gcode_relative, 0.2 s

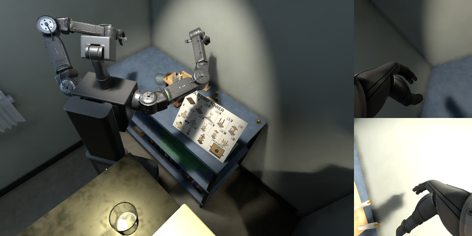R 675 -396 1147, 15 -31 -94, 98 -6 18, 81, tips 13 -11 103, 20 89 104, 5 90 105, -8 34 55, -18 33 50. L 520 120 1192, 32 6 -95, -93 -15 -32, 33, tips 12 -17 105, 20 -62 106, 6 -62 105, -9 -34 55, -18 -33 50. Base. Camera -601 -484 1952, 62 12 -78, 24 -97 4

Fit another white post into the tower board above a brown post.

T1 G91 G1 X-0.4 Y-0.1 Z0.2
T2 G91 G1 X-0.4 Y-0.1 Z0.2 A0.0 B0.0 C0.0 S32.2
M100 (base) -0.4 -1.3 1.1
